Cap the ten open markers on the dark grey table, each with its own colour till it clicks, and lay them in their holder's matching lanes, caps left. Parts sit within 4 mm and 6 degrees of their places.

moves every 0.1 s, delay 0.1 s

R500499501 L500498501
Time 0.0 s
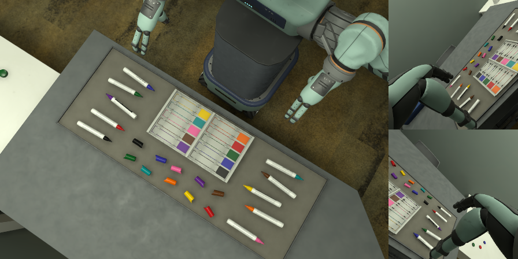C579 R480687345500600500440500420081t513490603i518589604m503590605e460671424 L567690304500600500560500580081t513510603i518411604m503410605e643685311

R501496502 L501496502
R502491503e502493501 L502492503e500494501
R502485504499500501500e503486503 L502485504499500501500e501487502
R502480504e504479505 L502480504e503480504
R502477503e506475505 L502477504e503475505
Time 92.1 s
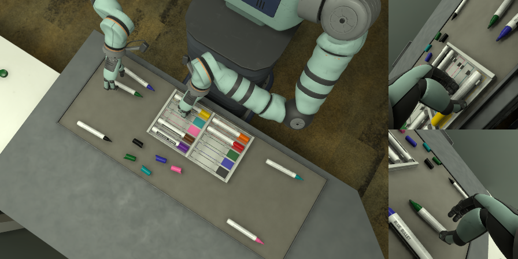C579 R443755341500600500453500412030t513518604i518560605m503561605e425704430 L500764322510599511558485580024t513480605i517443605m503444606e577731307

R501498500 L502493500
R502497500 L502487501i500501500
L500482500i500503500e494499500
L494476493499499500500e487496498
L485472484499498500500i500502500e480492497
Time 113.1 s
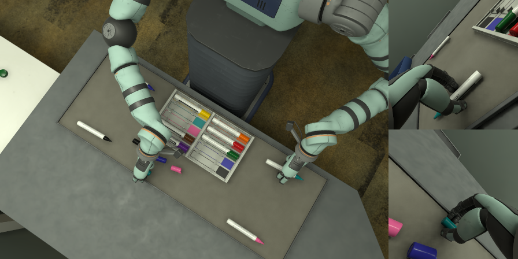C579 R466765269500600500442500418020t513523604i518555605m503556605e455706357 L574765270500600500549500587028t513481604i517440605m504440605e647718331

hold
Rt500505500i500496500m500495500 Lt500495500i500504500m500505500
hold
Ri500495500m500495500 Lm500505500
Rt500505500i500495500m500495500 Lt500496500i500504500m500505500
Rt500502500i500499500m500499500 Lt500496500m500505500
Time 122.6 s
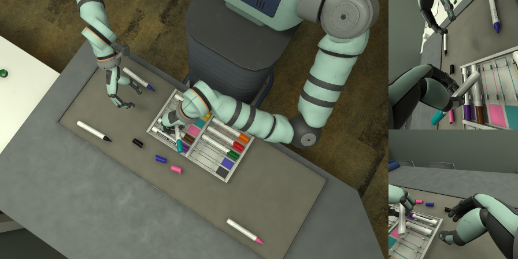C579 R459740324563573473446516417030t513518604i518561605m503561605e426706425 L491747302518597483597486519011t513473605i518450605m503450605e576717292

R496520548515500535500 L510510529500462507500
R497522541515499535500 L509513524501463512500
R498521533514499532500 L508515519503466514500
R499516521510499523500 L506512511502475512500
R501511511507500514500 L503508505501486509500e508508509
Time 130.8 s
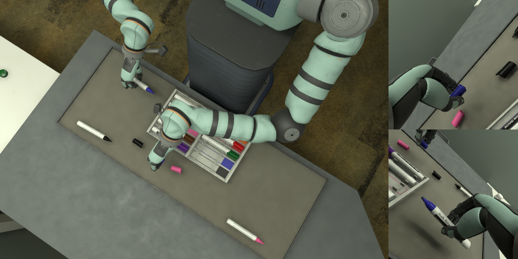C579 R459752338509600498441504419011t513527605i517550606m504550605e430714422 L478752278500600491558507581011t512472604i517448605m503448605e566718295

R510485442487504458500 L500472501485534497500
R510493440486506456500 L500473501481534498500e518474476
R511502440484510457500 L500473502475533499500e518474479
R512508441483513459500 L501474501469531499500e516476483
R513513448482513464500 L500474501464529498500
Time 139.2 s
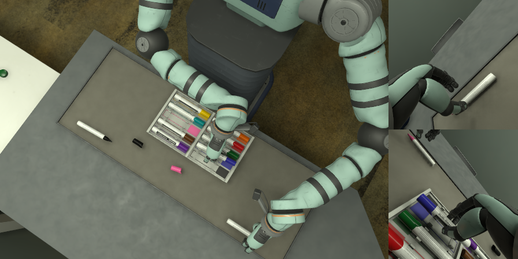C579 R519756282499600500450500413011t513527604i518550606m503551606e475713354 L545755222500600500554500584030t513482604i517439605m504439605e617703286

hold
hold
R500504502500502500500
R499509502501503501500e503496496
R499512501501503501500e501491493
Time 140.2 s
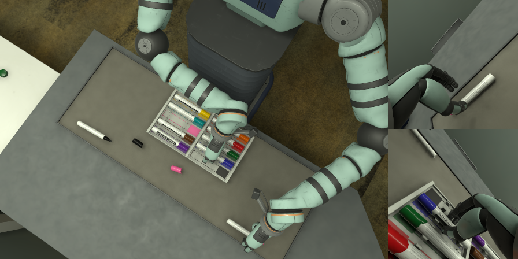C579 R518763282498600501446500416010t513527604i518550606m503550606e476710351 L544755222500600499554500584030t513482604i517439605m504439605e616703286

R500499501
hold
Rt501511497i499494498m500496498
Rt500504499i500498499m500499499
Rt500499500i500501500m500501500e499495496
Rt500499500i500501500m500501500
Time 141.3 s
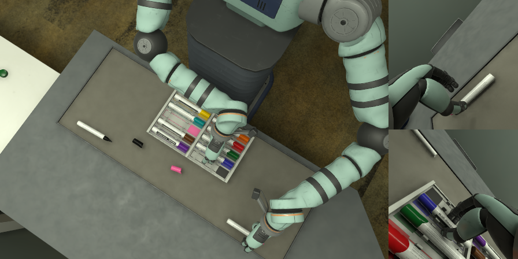C579 R518764282498600501446500416018t513523605i518554606m503554606e475708350 L544756222500600500554500584030t513482604i517439605m504439605e616703286

Rt500501500
R500497501
R500495502
R500492502e498493496 L500497502500501500500
R500488502e497491495
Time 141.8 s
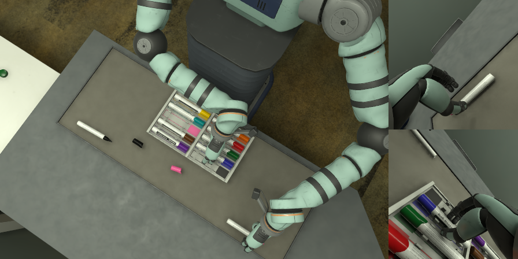C579 R518763282498600501446500416020t513523605i518556606m503556606e475708350 L545756222500600500554500584030t513482604i517439605m504439605e616703286

R498482501i500499500e495492496
R490473499500499500500 L500498501
R478468495500497500500
R459476489500493499500
R443488484500489499500
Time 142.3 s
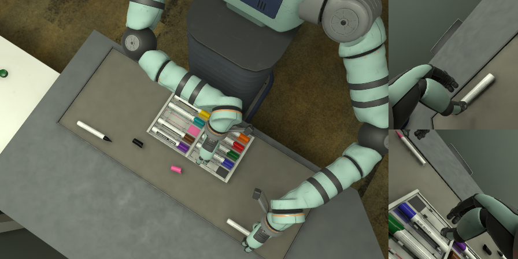C579 R512750280498600501450500414019t513524605i518555606m503556606e469703348 L545755222500600500555500584030t513482604i517439605m504439605e617703286

R442501484499487499500
R450510487499487498500
R468513492499491499500
R484511497499496500500
R494506500500498500500
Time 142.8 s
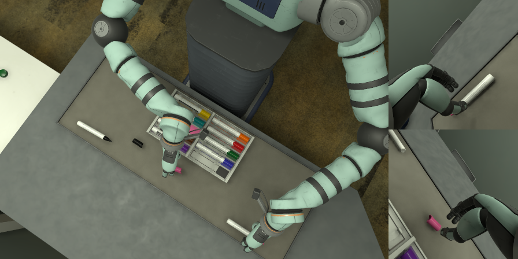C579 R487754273500600500468500405019t513524605i518555606m503556606e451699355 L544755222500600500555500584030t513482604i517439605m504439605e617703286

hold
hold
hold
hold
R504505498t499498500i500502500m501502500 L495504503t500499500i500501500m499501500
R508512496500501500500t499495500i500505500m501504500 L491511504
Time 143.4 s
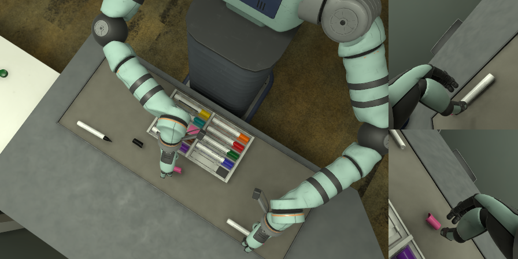C579 R486755273500600500469500405019t513524605i518555606m503556606e450699356 L545755222500600500555500584030t513482604i517439605m504439605e617703286

R507517496 L491517504
R504519498499501500500t500497500 L494518503500500500500m500501500
R502514500 L497514502
R501507501 L498508502
R500503502 L500502502
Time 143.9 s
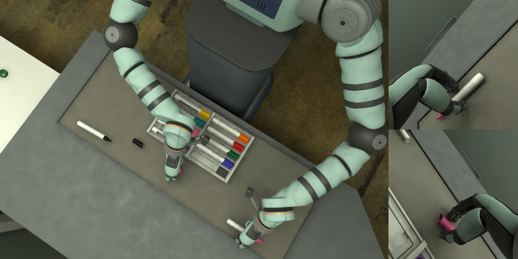C579 R489764270500600500468500405028t512519605i518560606m504560606e456704354 L541763223500600500555500584029t513481604i517440605m503440605e612708287

hold
hold
hold
Rt500504500i500495500m500497500 Lt500498500i500503500m500503500
Rt500506500i500493500m500494500 Lt500495500i500506500m500505500
Rt500506500 Lm500505500
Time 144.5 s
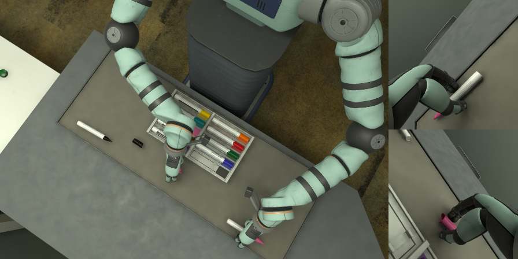C579 R489765270500600500467500405027t513519605i518560606m504559606e457704354 L541765223500600500555500584028t513481604i517441605m503441605e612708287

Rt500505500i500492499m500494500 Lt500496500i500506500m500505500
Rt500505500i500492499m500494500 Lt500496500i500506500m500505500
Rt500505500i500493500m500494500 Lt500496500i500506500m500506500
Rt500501500i499499500m500498500 Lt500496500i500506500m500506500
Rt500506498i499497498m500498498 Lt500501500i500501500m500506500
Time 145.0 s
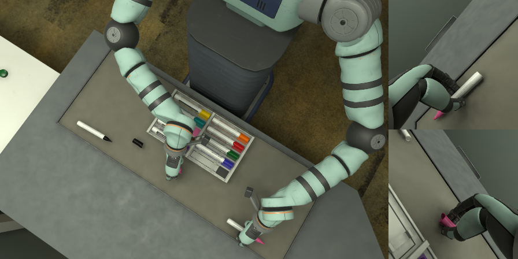C579 R489765270500600500467500405013t513526605i518551606m504551606e457704354 L541765223500600500555500584014t513475605i517449606m503449606e612708287

Rt501511496i499494497m500497498 Lt500495499i500504499m500501499
Rt501514495i500492497m500496498 Lt501490497i500506497m500501498
R500498501 L500498501t501485496i500508497m500502498
R500494501 L499490502
R499488501500499500500 L497481505i499509497m501505498
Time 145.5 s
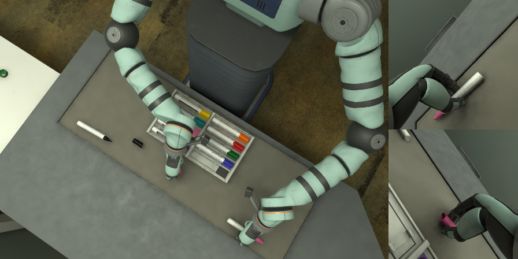C579 R489765271500600500467500405011t513527604i518551605m504551605e457704354 L541765223500600500555500584012t513475605i518451606m503450605e612708287

R498479502502495501500i499492497m500495498 L489470513498503500500
R497471502503489503500 L479462522494507500500
R496467503501477507500 L470466532488515500500
R494467504499466510500 L464474539482524499500
R492467505495460512500 L460482542479528497500
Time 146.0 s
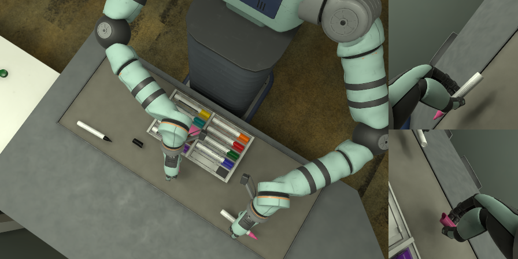C579 R488753271494600502487501401011t513527604i518551605m504551605e451697354 L533750232499599490564508576011t513474605i517451606m504450605e615705286

R490467505490457513500 L458489543477529495500
R488469506483459515500e469479520 L458494544476530493500
R486470508477464518500e470487526 L459497544475531492500
R485472509472471524500 L459500544474531491500
R485476508470479529500 L459503543473530491500
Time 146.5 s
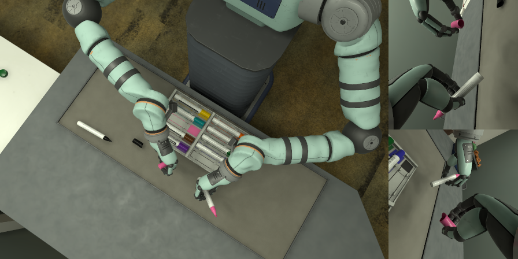C579 R482738272476593471553488416011t513527604i518551605m504551605e435687363 L512745251494588453593522529011t513474605i517451606m504450605e609710288

R485482504472487533500 L459506542471529491500
R486489501477495533500 L460509540470528491500
R492497499484501524500 L463511535470524492500e468505500
R499503497491504512500 L469512528473518493500
R501503498496503505500 L479511518483511496500
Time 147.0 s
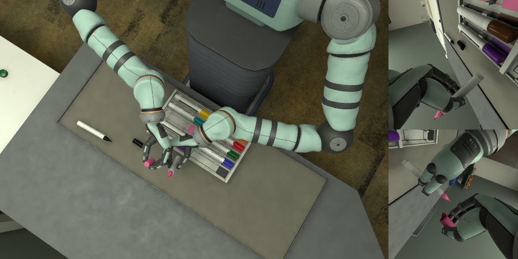C579 R474727273449547428580495440011t513527604i518551605m504551605e431696373 L489747273471555421594502467011t513474605i517451606m504450605e593714288

L488508510493506499500
L495504504498503500500
hold
R501499501
L501498501
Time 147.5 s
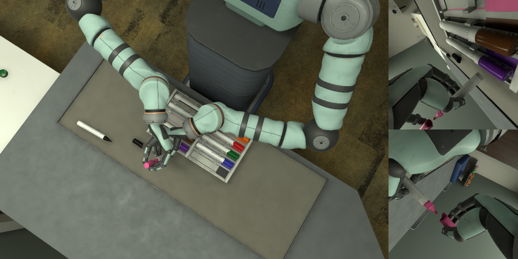C579 R473728272444539427578497438011t513527604i518551605m504551605e433699373 L480752280461538416588489454011t513474605i517451606m504450605e587716290

R501500501499501500500
R501504502497501501500 L502501501
R502508504495501503500 L502504502
R504511505496500502500 L502504503t502487496m500504498
R505513506 L502503502
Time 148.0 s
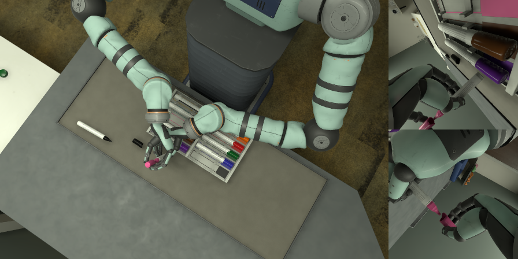C579 R474730272442535426578496437011t513527604i518551605m504551605e435703374 L480753280461538416588489454011t513474605i517451606m504450605e587717290

R505514506
R505514505 L501500501
R505512505
R504509504
R502504503
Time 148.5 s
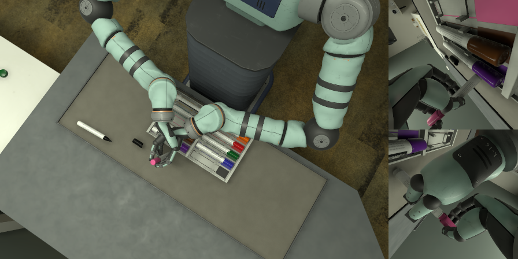C579 R476738275442533426578496438011t513527604i518551605m504551605e438710377 L481754280461538416588489454011t513474605i517451606m504450605e588718291

hold
hold
hold
hold
R500499501t500506498i500496499m500498499
R501500501t500499500i500499500m500499500
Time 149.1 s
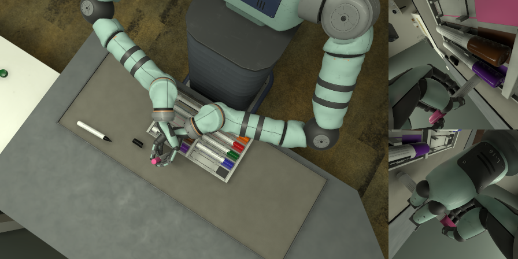C579 R477740275442534426578496438011t513527604i518551605m504551605e438711378 L481754280461538416588489454011t513474605i517451606m504450605e588718291

R501500501i500501500m500501500
R500499501501500500500t500499500i500502500m500502500
R499493499505499499500t500499500i500503500m500503500e493484491
R497487497510498498500t500497500i500503500m500503500
R496483495513497497500t500493500i500507500m500508500
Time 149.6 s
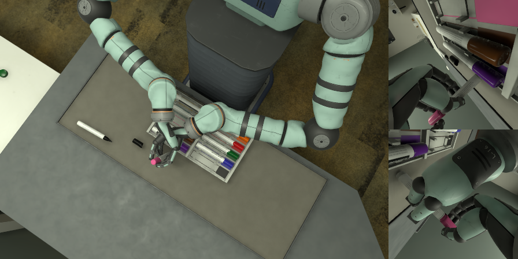C579 R476739275443538427579498438016t512525604i518554605m504554606e437708376 L481754280461538416588489454011t513474605i517451606m504450605e588718291

R498483494514497497500
R503487493511497497500
R508492493507498498500
R509497495
R507502498
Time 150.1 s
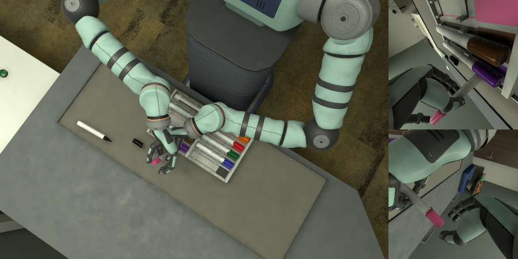C579 R478733271449554433581506442030t512518604i518560605m504561606e434692367 L481754280461538416588489454011t513474605i517451606m504450605e588718291

R506504501
R504506503
R504509503
R505511504t502500500
R505510504
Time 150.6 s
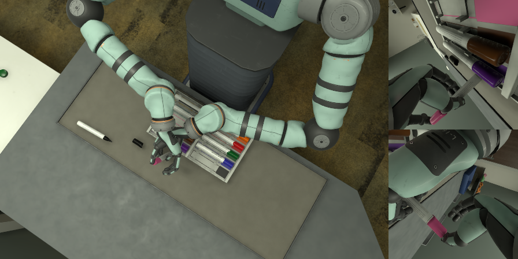C579 R480737271448553433581506442032t506516604i518560605m504561606e436694366 L481754280461538416588489454011t513474605i517451606m504450605e588718291

R504507502t510503501
R502505502t515505501
Rt518506502
Rt521507501
Rt523508501
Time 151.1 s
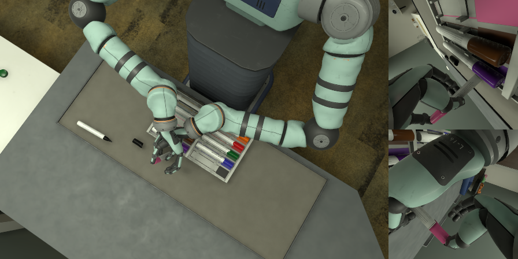C579 R481739272448553433581507442033t501515603i518560605m504561606e436696366 L481754280461538416588489454011t513474604i517451606m504450605e588718291

Rt525508500
R502504501t526509500
R501502501t527509499
R497490497t529510498 Lt503487496m500504499
R492476495500501498500t528511498
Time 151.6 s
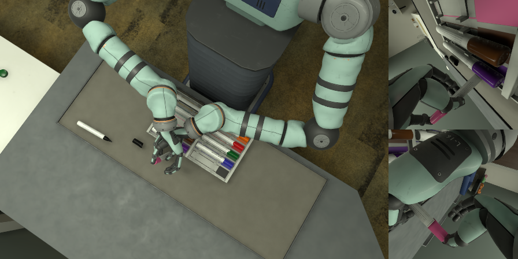C579 R481737271448553433582507443032t507516604i518560605m504561606e436696366 L481754280461538416588489454011t513474604i517451606m504450605e588718291

R488473501500504496500t521509497
R483476511500508493500t509506498e487489511 L500498501
R473482519499516485500t490496501e484500522 L500494502504500499500
R464489523499524478500t483493502 L501488503509500497500
R459496524498530475500t484493502 L502482506520498496500
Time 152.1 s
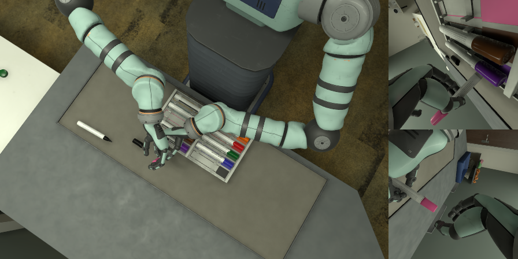C579 R470726276447562443570494429024t526524603i518560605m504561606e430690371 L481753281461542418588490453011t514474605i517451606m504451606e588717290

R458501523498532475500t490496501 L503478512531494496500
R459506523498532475500 L505480517540486496500e493481488
R459509523498532476500t498499500 L507486521545478495500e491490494
R458512522499529477500 L507492524539472493500e486502502
R458514522500526478500 L507496525530468492500e481511509
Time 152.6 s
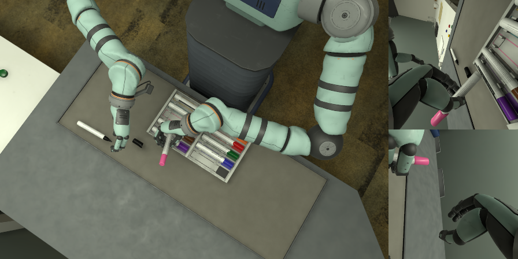C579 R447730290457585470510471405030t513518604i518560605m504561606e426701388 L484746290483588456597507477011t514474605i517451606m504451606e585708283

R458515522501522480500 L507500526520465494500
R459517522503518481500 L508504527512463498500
R460519521505515482500e492494518 L508508526507461504500
R462520519507514483500e493491513 L509511523504459509500
R468521516509513485500e496494505 L508513519504459512500
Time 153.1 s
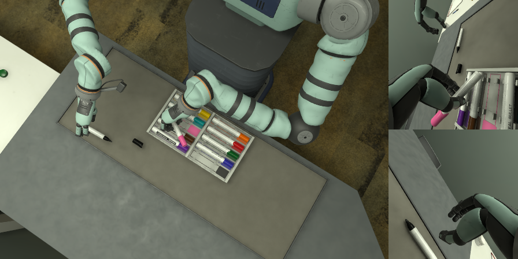C579 R425741302485598486465482408030t513518604i518560605m504561606e423702401 L489749304504598482589504545011t514474605i517451606m504451606e577721295

R475520512509512488500e499496498 L507514514504462514500
R485516508507507493500 L505512508503472512500
R494510504504503497500 L503508503502483509500
R499505501502501499500 L503504501501492505500t500487496
hold
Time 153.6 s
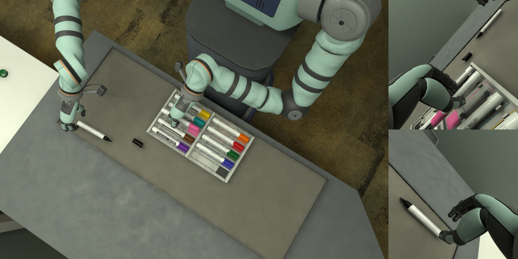C579 R415750307500600499450499413030t513518604i518560605m504561606e422701402 L491756309492599488553514584011t514474605i517451606m504451606e577735315

hold
R501498500
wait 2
R502498500
L502499499
R502498500
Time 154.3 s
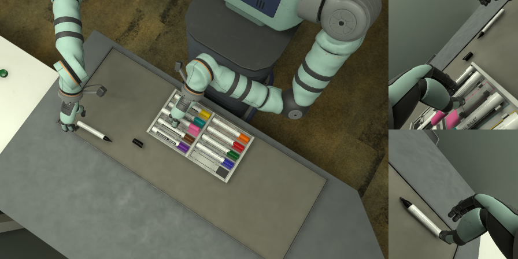C579 R415750307500600500450500413030t513518604i518560605m504561606e423701401 L491756309492599488552514584011t513474605i517451606m504451606e577736316

hold
hold
L502504501499501500500
L502510501499502499500
L502512500499503499500
L501513500500503499500
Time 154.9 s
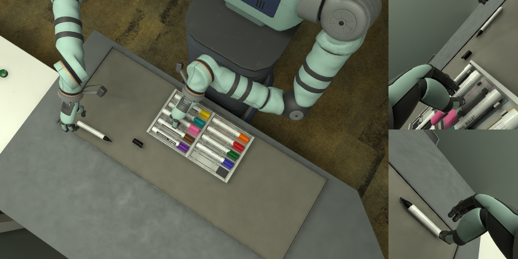C579 R416750307500600500450500413030t513518604i518560605m504561606e423701401 L491758309492599487554515583011t513474605i517451606m504451606e578735315

L501510500500502500500
L501505500e501498494
Le499498496
hold
hold
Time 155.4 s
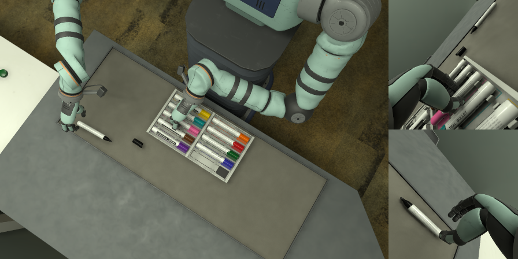C579 R416750307500600500450500413030t513518604i518560605m504561606e423701401 L491763309492599487556515581011t513474605i517451606m504451606e579735312

hold
Lt500493498i500505498m500502499
Lt500501500i500501500m500501500
Li500499500m500499500
Lt500501500i500498500m500498500
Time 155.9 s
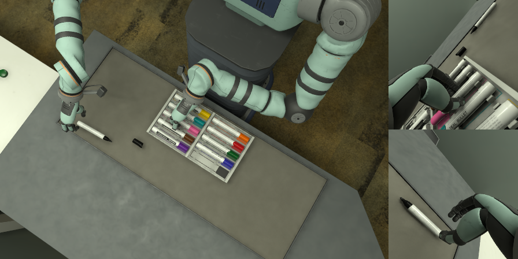C579 R416750307500600500450500413030t513518604i518560605m504561606e423701401 L491763309492599487556515581013t513476605i518450606m504450606e579734312

Lt500501500i500498500m500497500
Lt500502500i500497500m500497500
Lt500503500i500497500m500497500
Lm500497500
Lm500497500
